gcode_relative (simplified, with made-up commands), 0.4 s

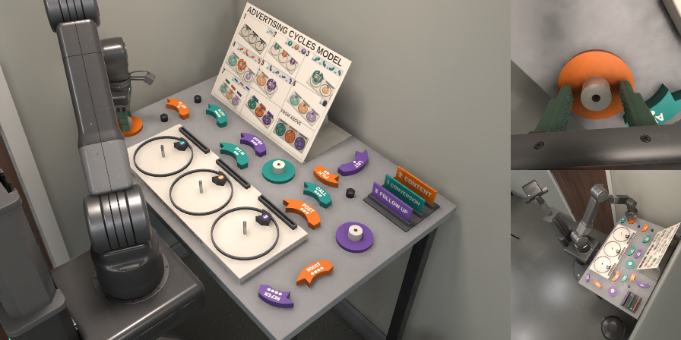R 323 479 27, 0 0 -100, -55 -83 0, 52. Base. Camera -210 -767 1040, 46 57 -68, 77 -63 0

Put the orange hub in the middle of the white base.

G91 G1 X0.1 Y-0.6 Z-0.6 A-0.1 B0.0 C0.1 S12.3
